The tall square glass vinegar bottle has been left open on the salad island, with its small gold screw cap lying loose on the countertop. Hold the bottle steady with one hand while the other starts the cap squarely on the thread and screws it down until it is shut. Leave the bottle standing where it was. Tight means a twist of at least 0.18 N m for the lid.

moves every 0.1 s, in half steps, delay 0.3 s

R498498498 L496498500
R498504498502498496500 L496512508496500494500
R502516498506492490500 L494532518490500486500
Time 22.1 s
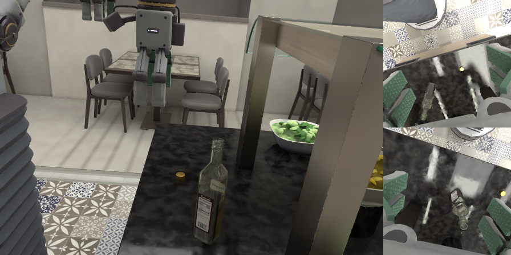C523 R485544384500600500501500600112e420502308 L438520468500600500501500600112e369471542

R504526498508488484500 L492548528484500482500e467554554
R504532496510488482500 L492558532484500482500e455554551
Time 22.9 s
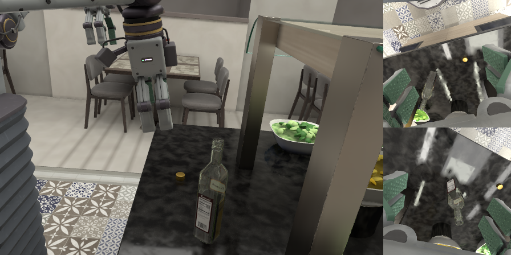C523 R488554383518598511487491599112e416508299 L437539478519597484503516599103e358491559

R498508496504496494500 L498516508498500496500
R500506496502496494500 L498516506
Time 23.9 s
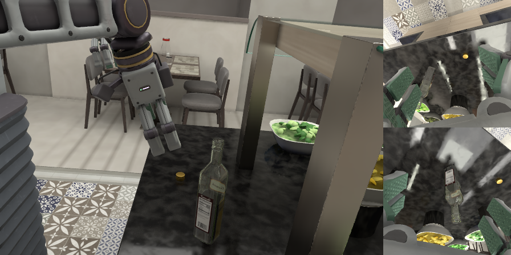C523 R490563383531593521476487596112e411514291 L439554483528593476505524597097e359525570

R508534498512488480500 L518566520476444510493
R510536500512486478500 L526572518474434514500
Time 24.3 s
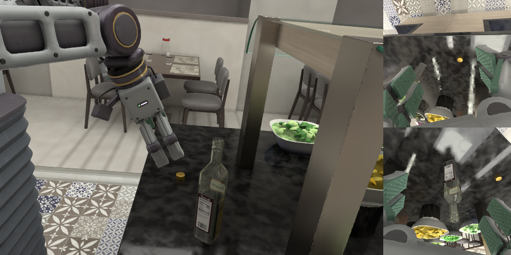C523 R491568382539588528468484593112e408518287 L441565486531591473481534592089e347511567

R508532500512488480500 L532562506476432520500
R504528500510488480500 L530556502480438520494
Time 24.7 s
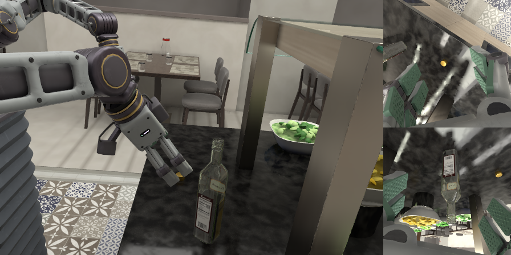C523 R494577382548578539455484588112e403525282 L448581489532590472433543560077e350510567

R504518500508492488500 L522534500488458514500
R504520500506492488500 L524534500490458514493
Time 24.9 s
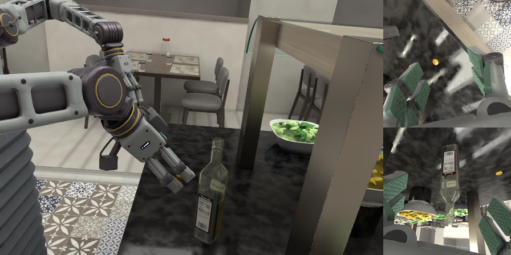C523 R495580382552573544450484585112e401528281 L452587489531591472418541540071e356517569

R504520502506492488500 L528534496490454516500e544620487
R506522502508490486500 L532536494490450518500e550604479
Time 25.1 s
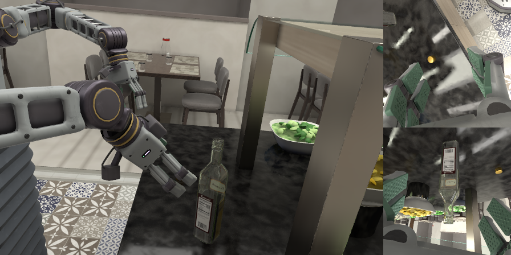C523 R496582383553570548447484583112e400530280 L455591489531591473410537524071e360526570

R506524502508490484500 L536538492490448518500e550600473
R508524502510490484500 L538540490490446520500e554596465
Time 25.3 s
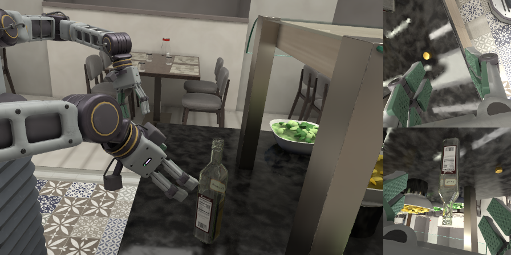C523 R497585383555566551443485581112e399532279 L458595489530592474406532507064e363538570

R508526504510488484500e504510502 L542540487492440522500
R508528504510488482500 L548540485492434522500
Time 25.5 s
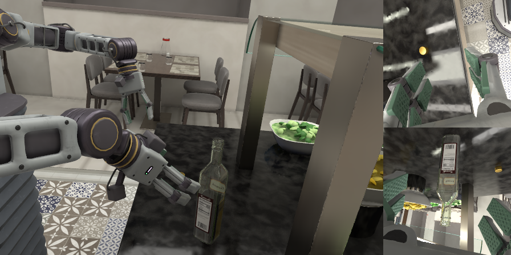C523 R498588383556562555439486578112e398534279 L462599489528593476404525487064e368549568

R508524506510490482500 L542536485494442520500
R504520506506492486500 L532526488498456514500
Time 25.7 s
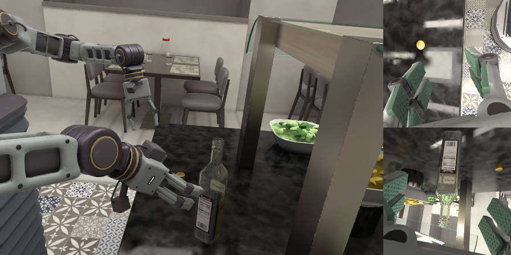C523 R499591384558556559435487575112e398536278 L467604488525594478407516466064e373559564

R502512506504494490500e518490512 L526518490500462510500e524520482
R500512512506494492500e530468518 L524516492498464510500e536530466
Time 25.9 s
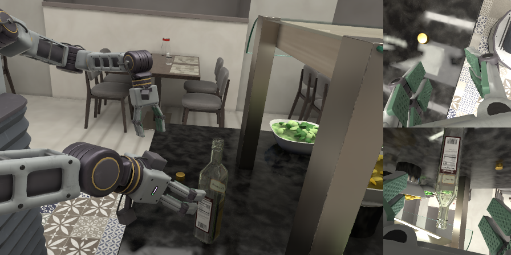C523 R500595384558550564431489572112e398537278 L473609486521596481418507444064e380568559

R502512512506494490500e538450526 L526516492498466512500e522528476
R508518504506494488500e540452532 L530524490500458514500e543536455
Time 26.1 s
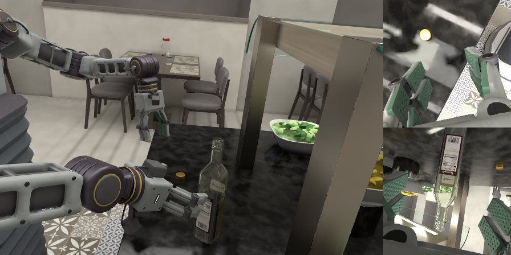C523 R501597385559546567428491569112e399538279 L476612484519597484427503432064e385573555

R516520506508490482500e542472533 L550528483502438518500e563542431
R514532514510486480500e542514533 L562540473504422522500
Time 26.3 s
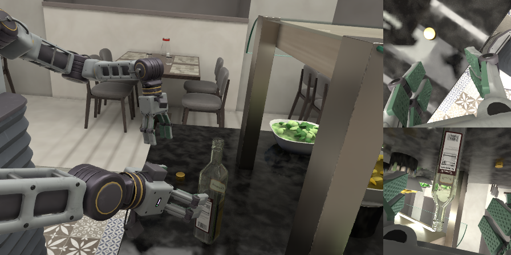C523 R501598386558542570426492567112e401535280 L479614483517597485437499422064e389575552

R514528522510488482500e534534528 L568534471508418520500
R512522522506492488500 L558530473508426518500
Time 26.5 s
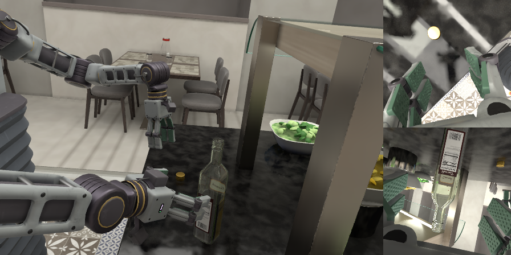C523 R503600386559537572424494565112e405530283 L484617483513598488453496412064e393578547

R506514516502496494500 L538520480508446512500
R504500512 L524506490506464504500
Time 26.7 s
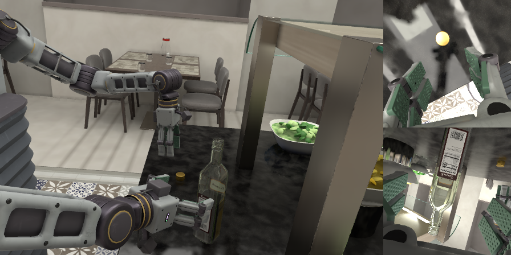C523 R505604389557530577420498560112e409531286 L491622480507600494483495402064e401583538

R498500508500500500500e502524504 L508502496502482500500e514496482
R496498504 Le506496488
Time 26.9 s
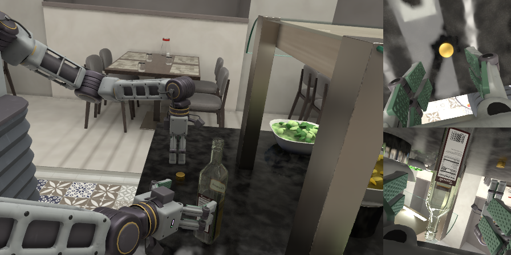C523 R507607391556526579419500558112e412534289 L498626477501600498510498400064e409586529

hold
L498498500500502500500
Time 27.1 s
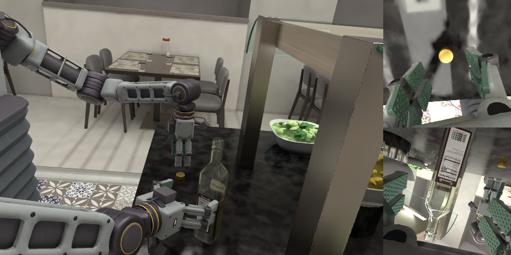C523 R508607392556526579418500558112e413535290 L500626476500600500521500402064e412586525

hold
hold
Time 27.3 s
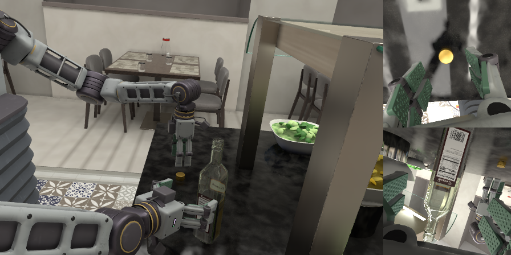C523 R507607392556526579418500558112e412538289 L500626476500600500521500402064e412585524

hold
R496494502
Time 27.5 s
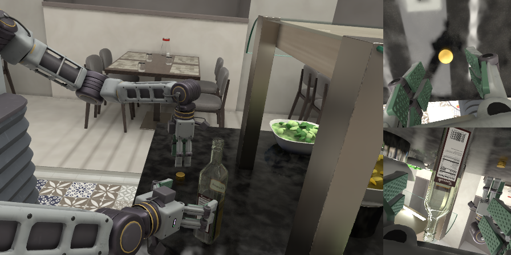C523 R508608392556526579418500558112e413537289 L500626476500600500521500402064e412585524

R494492502 L496494502
L496494502
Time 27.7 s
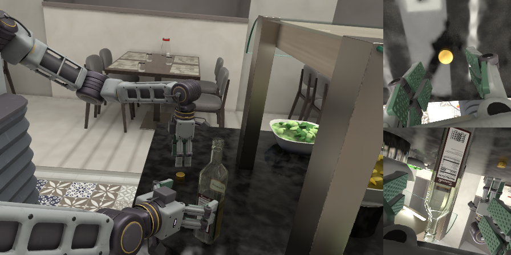C523 R508608392556526579418500558112e413537289 L500626476500600500521500402064e412585524

hold
hold
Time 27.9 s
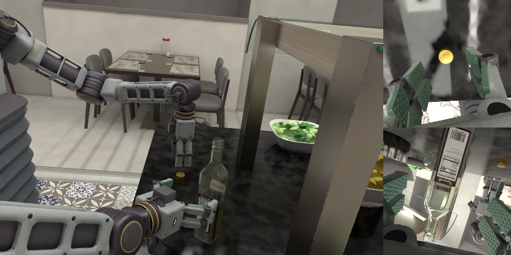C523 R508607392556526579418500558112e412537289 L500626476500600500521500402064e412585524

R508506510e510520512 L500508504
R518516522e520536522 L500522506
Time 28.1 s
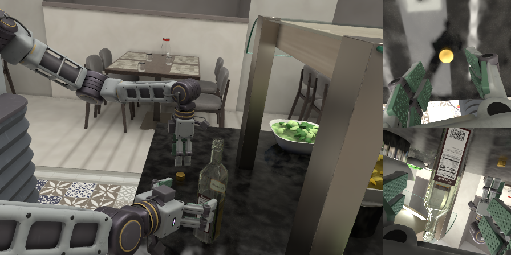C523 R507607392556526579419500558112e412537289 L500626476500600500521500402064e412585524

R528520534500502500500e524546530 L500534506
R533522544500502500494e526554536 L498548506500500500497
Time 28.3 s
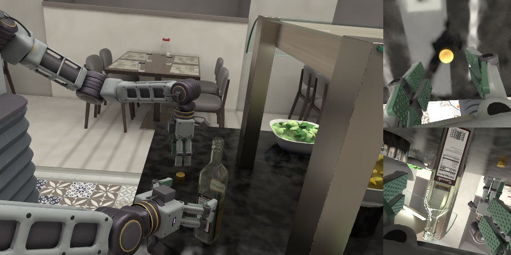C523 R508607392556526579419500558112e412537289 L500626476500600500521500402064e412585524

R535512548500502498500e529548542 L500540506
R531516548500502498476e527548544 L496544504500500500495
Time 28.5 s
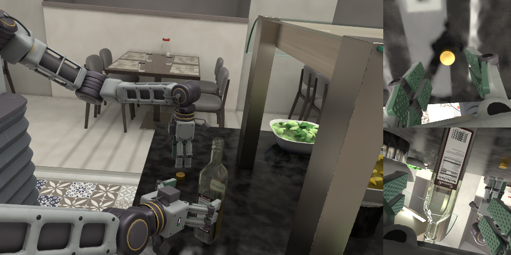C523 R510610395556526579418500558112e414541291 L500630477500600500521500402064e412585524

R527510542 L498536502
R520506532500502500482 L498528500
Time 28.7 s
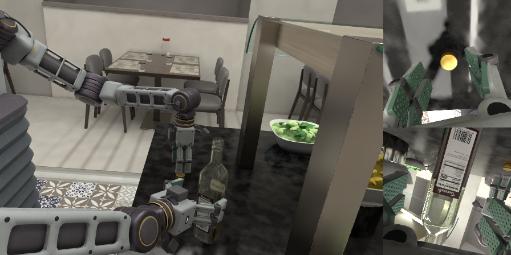C523 R515612400556526578419500558109e416547294 L500635477500600500521500402061e411587524

R514504522 L496518500
R508502514 L496510500
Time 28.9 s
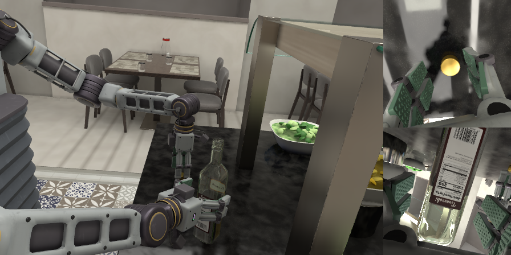C523 R519614405557525578419500559091e419552298 L500640478500600500521500402059e410588523

L498502500
hold
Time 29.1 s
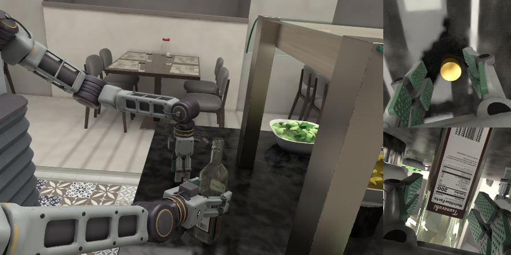C523 R521615409557526578419500559080e421554302 L500643478500600500521500402059e410589523

hold
R496498500500500500460 L498496500500500500460
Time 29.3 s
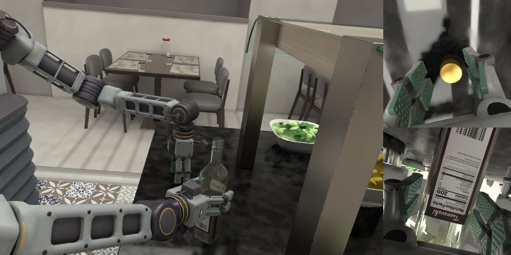C523 R522615410557526578419500559081e422555304 L500644478500600500521500402059e409589523

R496498500500500500460 L498496500500500500460
R498496500500500500460 L498498500500500500460
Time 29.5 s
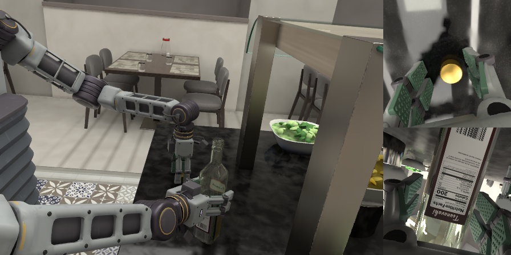C523 R522615410557526578419500559081e422555304 L500644478500600500521500402059e409589522

R498496500500500500460 L498498500500500500460
R496496502500500500490 L498496500500500500490
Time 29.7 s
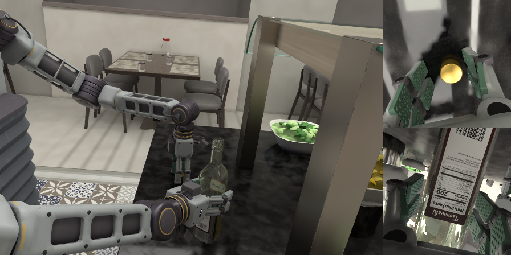C523 R522616410557526578419500559071e422555304 L500644478500600500521500402051e409589522

R496496502500500500490 L498496500500500500490
R496496502500500500490 L498498500500500500490
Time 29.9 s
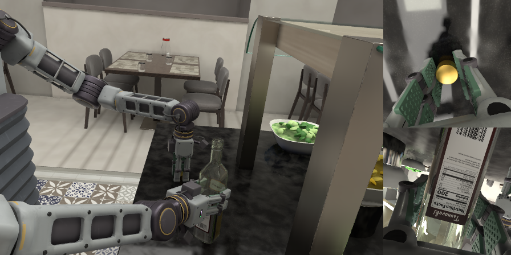C523 R522616410557526578419500559061e422555304 L500644478500600500521500402030e410589522

L496498500
hold
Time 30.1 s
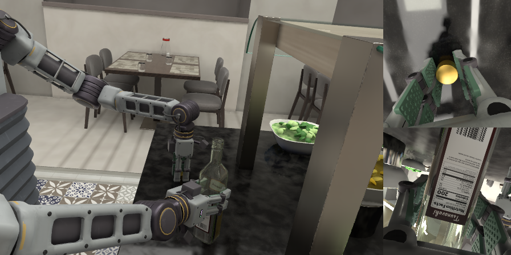C523 R522616410557526578419500559061e422554304 L501644478500600500521500402029e410589522

hold
hold
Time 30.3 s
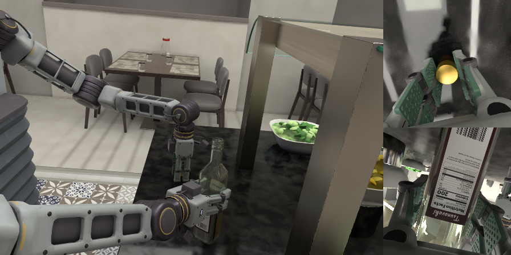C523 R522616410557526578419500559061e422555304 L501644478500600500521500402029e410589522

hold
hold
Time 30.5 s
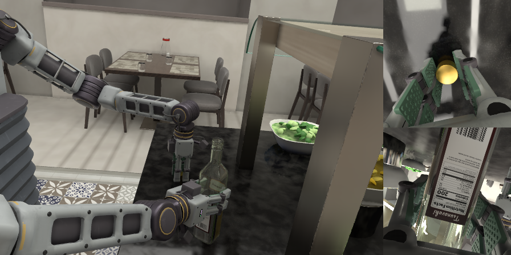C523 R522616410557526578419500559061e422555304 L500644477500600500521500402029e410589522

hold
hold
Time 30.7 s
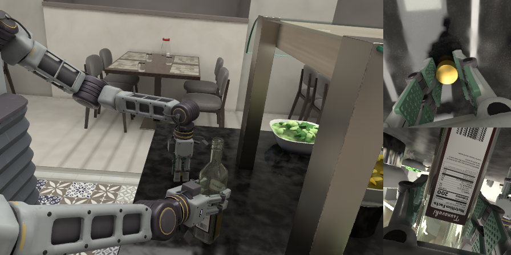C523 R522616410557526578419500559061e422555304 L500644477500600500521500402029e410589522

L498498500
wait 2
L498476500
L496450500
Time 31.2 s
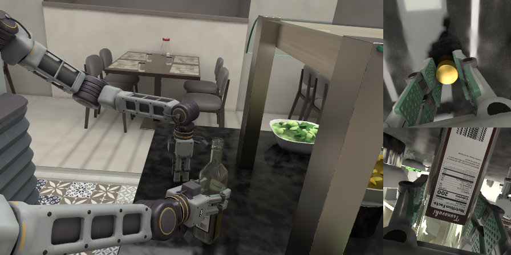C523 R522616410557526578419500559061e422555304 L500644477499600500521500402029e410589522

L498418500
L496400498500498500500
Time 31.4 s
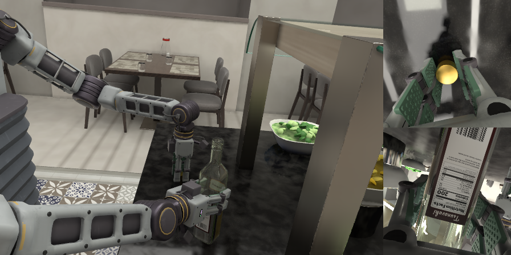C523 R522616410557526578419500559061e422555304 L500644477499600500521500402029e410589522

L498388496500486500500
L500390496500476500500e534448512
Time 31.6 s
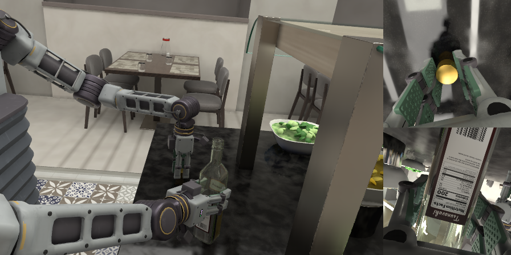C523 R522616410557526578419500559061e422554304 L500639477500600500521500402029e410588523

L502388494500468500500e538426522
L502386492500462502500e538418518
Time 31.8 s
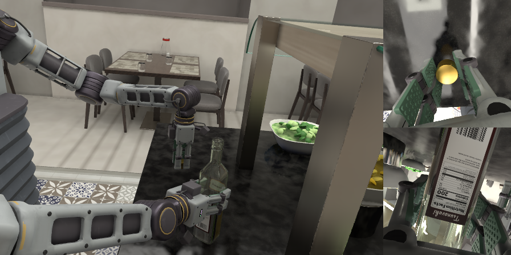C523 R522616410557526578419500559061e422555304 L500628477500600500521500402029e412585525

L502388486500462502500e538418510
L502390478498462500500e538416504
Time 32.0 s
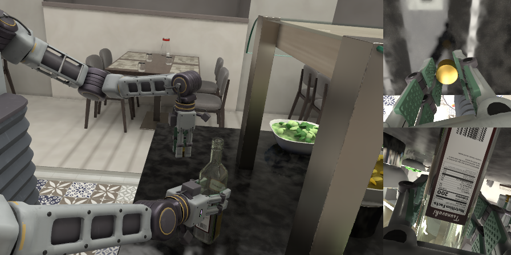C523 R522616410557526578419500559061e422555304 L500620477501600500527500404029e414580527

L506394470498462500500e538416494
L510396462500462500500e540416480
